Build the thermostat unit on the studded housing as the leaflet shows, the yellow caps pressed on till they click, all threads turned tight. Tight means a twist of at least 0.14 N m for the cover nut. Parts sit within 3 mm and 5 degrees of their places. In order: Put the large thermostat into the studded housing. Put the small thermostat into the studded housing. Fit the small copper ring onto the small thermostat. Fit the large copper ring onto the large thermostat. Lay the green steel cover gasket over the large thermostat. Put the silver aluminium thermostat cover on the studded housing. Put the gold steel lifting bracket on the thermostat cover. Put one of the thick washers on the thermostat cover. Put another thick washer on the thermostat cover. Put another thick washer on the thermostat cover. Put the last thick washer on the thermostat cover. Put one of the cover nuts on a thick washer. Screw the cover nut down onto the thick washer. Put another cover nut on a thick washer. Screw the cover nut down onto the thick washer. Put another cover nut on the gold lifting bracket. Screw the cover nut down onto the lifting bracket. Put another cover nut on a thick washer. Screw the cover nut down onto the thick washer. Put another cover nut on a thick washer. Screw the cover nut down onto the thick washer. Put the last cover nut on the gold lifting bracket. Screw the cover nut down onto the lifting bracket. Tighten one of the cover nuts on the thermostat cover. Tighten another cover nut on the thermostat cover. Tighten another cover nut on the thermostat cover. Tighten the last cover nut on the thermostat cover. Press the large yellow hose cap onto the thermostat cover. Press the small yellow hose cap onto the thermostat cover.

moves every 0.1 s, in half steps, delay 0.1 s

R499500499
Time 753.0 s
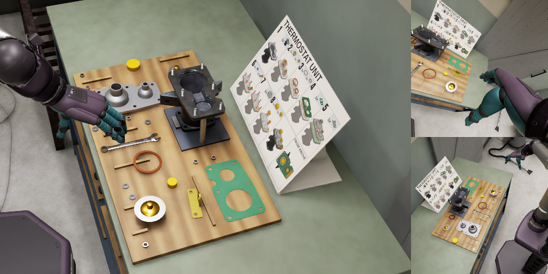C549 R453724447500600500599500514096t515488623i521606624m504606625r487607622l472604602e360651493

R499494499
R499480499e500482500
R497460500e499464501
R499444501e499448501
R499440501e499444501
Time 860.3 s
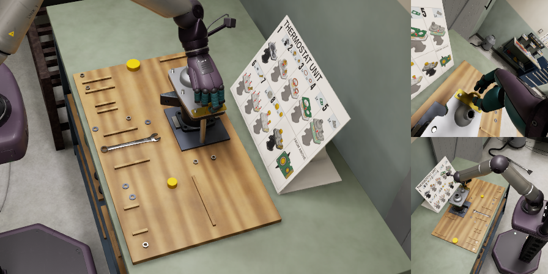C549 R517770514504600500540498409014t515532625i524561625m506562626r490541566l479539559e435664517

hold
R498474496
R498454496
R500454497
hold
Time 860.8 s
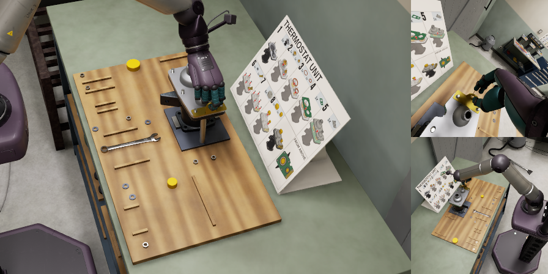C549 R517764514504600500540498409014t515532625i524561625m506562626r490541566l479539559e433662515

R499492499
hold
hold
Ri500501500
Rt500495501i500507502m499496497
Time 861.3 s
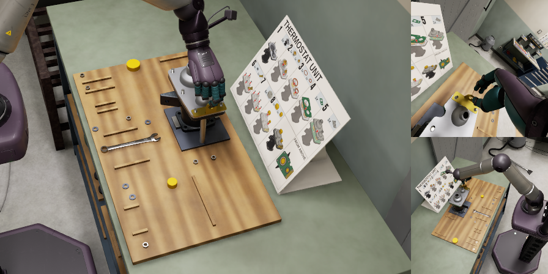C549 R517764514504600500540498409014t515532625i524561625m506562626r490541566l479539559e433661515

Rt499482502i498521503m499486485
Rt500467501i496533501m499482467
Rt500463498i492535497m500488459
Rt500472496i493524495m500496469
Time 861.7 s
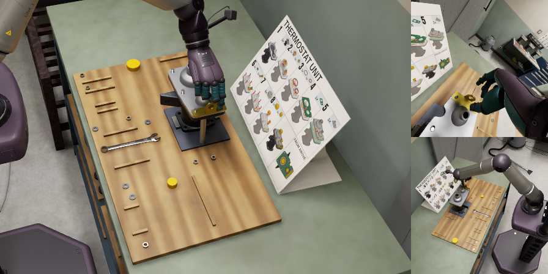C549 R517764514504600500540498409051t515503626i520594627m505543593r490541566l479539559e433661515

Rm501499484
Rt500494498m501499494
Rm501500495
hold
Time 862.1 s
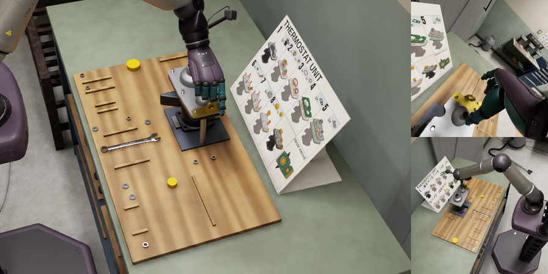C549 R517764514504600500540498409071t515488623i516605624m506543576r490541566l479539559e433661515

hold
hold
R478474509t500506502i499495502
R454452523t500516501i499482497
R418444546500498500500t500516498i499483497
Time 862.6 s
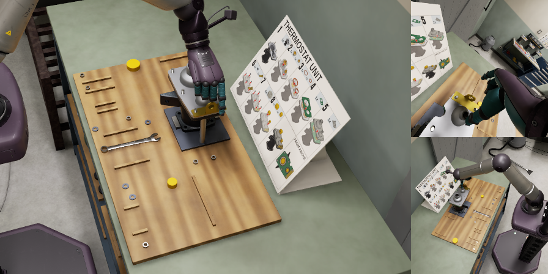C549 R516762515504600500540498409068t515491624i515603625m506544574r490541566l479539559e430659515

R387456564500496500500t500512496i500488494
R368482576500494503500t500508492i501488485
R362508579500494503500t501511485i502489487
R378556569500494503500t501511486i502490490e465496522
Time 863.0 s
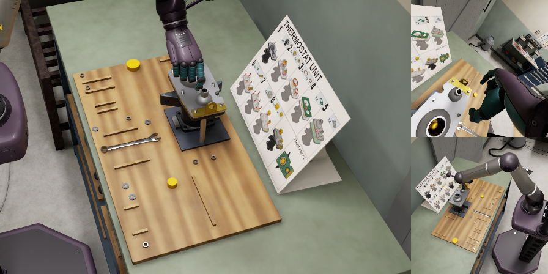C549 R498756526504600500543498410038t515508619i515579614m506544574r490541566l479539559e417652516

R400600557500494503500t501511490i501491497
R426638540500494503500t501510496i501494499
R446654528500492503500t501505499i501495500
R454662523500492503500
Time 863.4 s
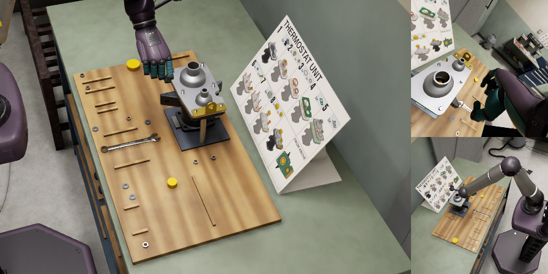C549 R482772536502600499546498411020t517522606i517570608m506544574r490541566l479539559e418658525

R460662520i500498500
R461658518501494501500t500501500e536596584
R465650517501496501500t500503500
R472632512501496501500t499500500i500499500
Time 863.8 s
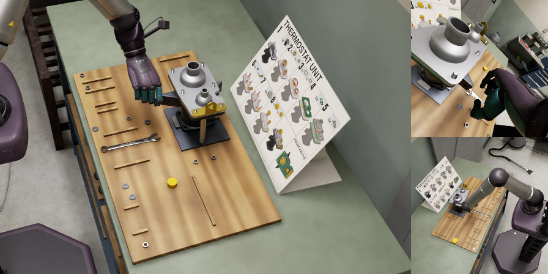C549 R475799539501600499549499413017t517523606i517568608m506544574r490541566l479539559e424673539

R478608509t500502500i501496499m500500498r500500498l500500499
R487568505501498501500t500501500i500499500m499500500r499500500l500499500
R493534499t500504499i500498499m500500499r500500499l500500499
Rt500501500i499502500m500500501r500500501l500500501
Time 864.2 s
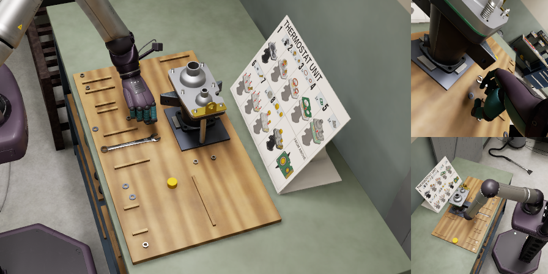C549 R472816541500600500550500414014t517526606i518565607m506543573r490540565l479539559e426684546

hold
Rm500500501
R499498499
R501506501
R506518505
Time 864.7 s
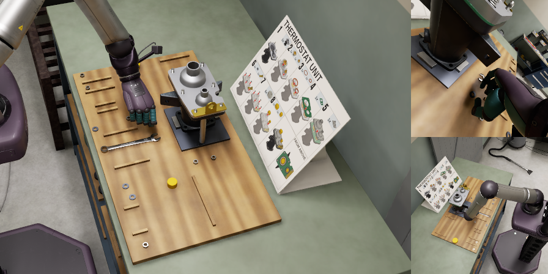C549 R472817541500600500550500414014t517526606i517567607m506543574r490541566l479539560e426684546

R509528505
R507530504
R506524503
hold
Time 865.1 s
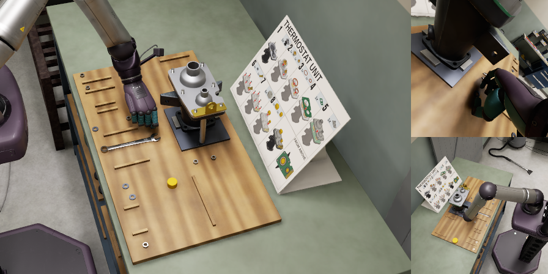C549 R473821542500600500550500414014t517526606i517567607m506543574r490541566l479539560e428689548

hold
R499502499i500501501
Rt501505500i501496501
hold
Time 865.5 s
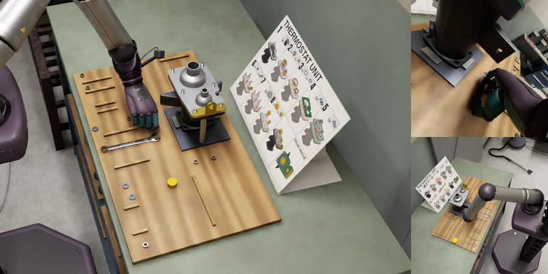C549 R474822542500600500550500414014t517527606i517567607m506543574r490541566l479539560e428689548

Ri500496501
Ri500495500
Rt500497500
Rt500496500i501495500
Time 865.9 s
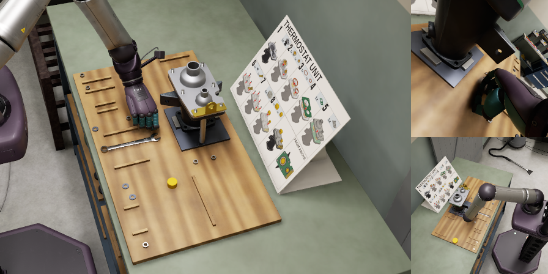C549 R474822542500600500550500413007t518531606i518564607m506543574r490541566l479539560e428689548

Rt500498500i500498500
Rt500502500r500500499l500500499
Rt500505499i500497499m500500497r500500497l500500497
Rt501506498i501495498l501500497
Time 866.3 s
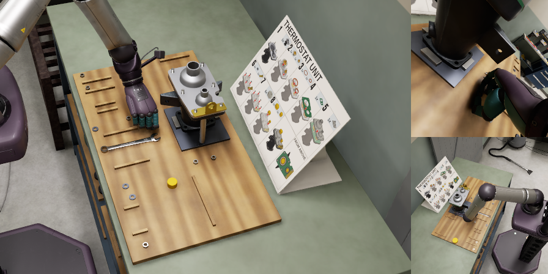C549 R474822542500600500550500414008t517530606i518562607m506543574r490541566l479539559e428689548

Rm500500497r500500497
Rm500500497r500500497l501501497
Rt500504499i501495499m500500497
Rm500500497r500500497
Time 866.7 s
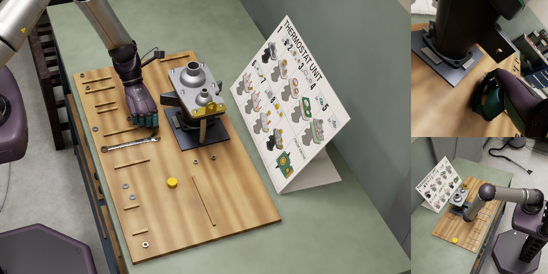C549 R474822542500600500550500414005t518532605i518561607m506544570r490540562l479540555e428689548

Rm500500497r500500497l500500498
Rt500504498i501494498m500500497l500500498
Rm500500497r500501497l500500498
hold
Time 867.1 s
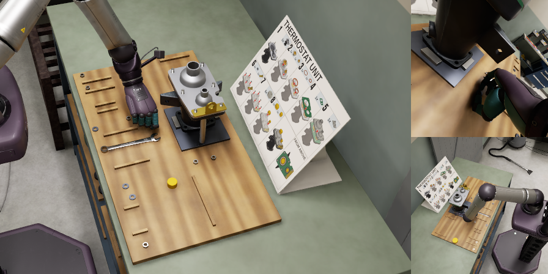C549 R474822542500600500550500414005t518533606i518561607m506544565r490541558l479540552e428689548

Rm500501498l500501499
Rm500501498r499501499l500501499
R497498500
R491480497
R484456493r500501499l500501499
R471424487e475430471
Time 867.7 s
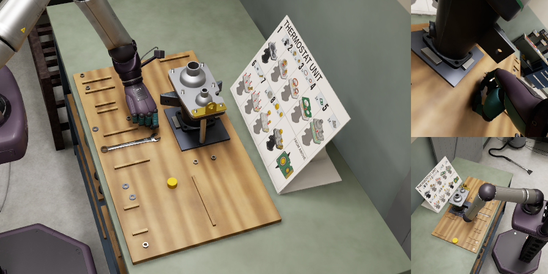C549 R473821542500600500550500414005t518533606i518561608m506545563r490542557l478541551e426687547

R461400483e465408459
R463376484e457392440
R474356487e451386426
R491342489500500500500e452388414
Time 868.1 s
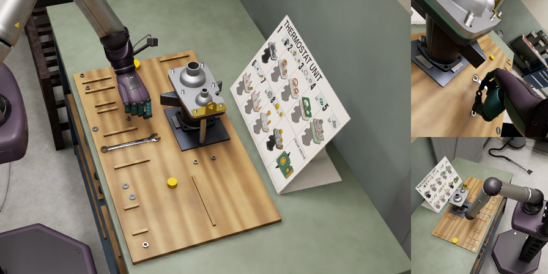C549 R468804540500600500551500414005t518533606i518561608m506545563r490543556l478542551e420670539

R512340490e458400408
R553364481
R594396476
R626438468
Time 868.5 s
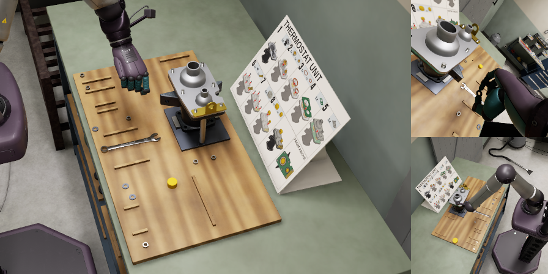C549 R471780539501600500551500414005t518533606i518561608m506545563r490543556l478542551e415657525

R638472468
R624498468
R601510474
R563510483
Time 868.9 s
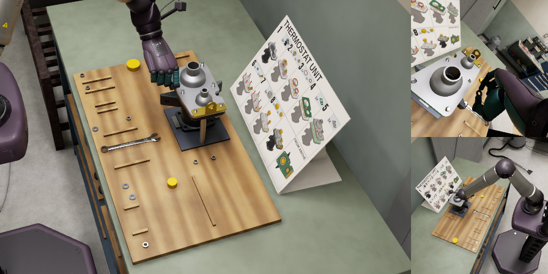C549 R490774534500600500550500414005t518533606i518561608m506545563r490543556l478542551e422659523

hold
hold
hold
hold
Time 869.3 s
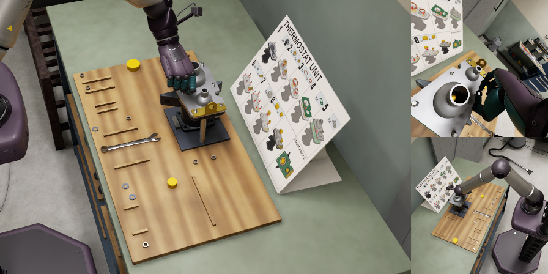C549 R499776532500600500551500414005t518533606i518561608m506545563r490543556l478542551e427662524

R498502496
R497506497
R497508497
R497508497
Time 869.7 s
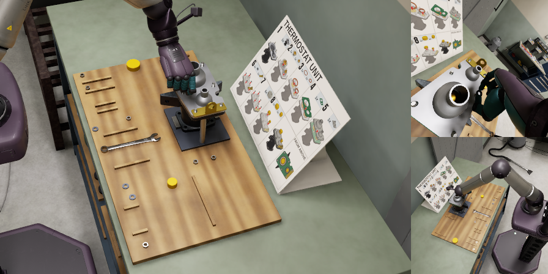C549 R498776532500600500550500414005t518533606i518561608m506545563r490543556l478542551e427662524

R498508496
R498510496
R499510499
R499512499
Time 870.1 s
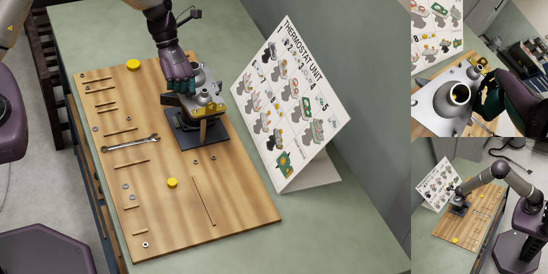C549 R498778532500600500551500414005t518533606i518561608m506545563r490543556l478542551e427663525

R499510499
R500508497t499503499i500495498
Rt500501499i500498499
Rt500499500i500501500
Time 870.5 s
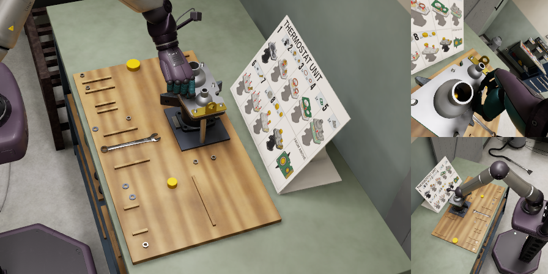C549 R498780532500600500551500414005t518532606i518561608m506545563r490543556l478542551e428664526

Rt500497500i500504500
R497500497t500495501i500504500
Rt500497500i500504500m500499504r500498502l500499501
Rm500500506r500498506l501498505
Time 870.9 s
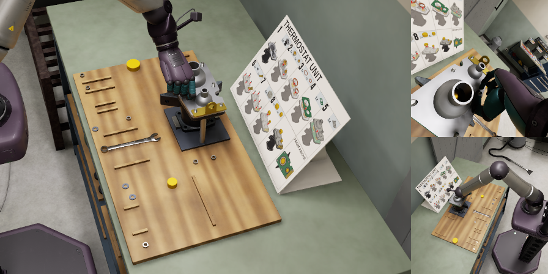C549 R498780532500600500550500414011t518528607i518565608m506544564r490542556l478542551e428664526

Rt499500500i499501500m500500506r500500505l500498504
Rm500500506r500499504l501498504
Rm500499505r500500502l500499504
Rm500500504r500500502l501499504
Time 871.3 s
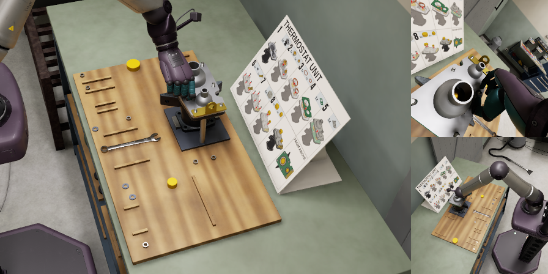C549 R498780532500600500551500414011t517528606i517566608m506544572r490540562l479539556e428664526

Rr500500502l500500503
Rr500500502
Rm500500501r500500502
Rr500500502
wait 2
R477480498500502500500t500498500i500502500
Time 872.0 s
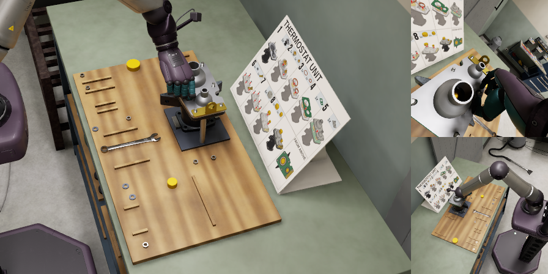C549 R498780532500600500551500414012t517528607i517566608m506544574r490541566l478539559e428664526

R450466497500506500500
R412478500500514500500e457464490
R383510499500522500500
R367550501501530501500
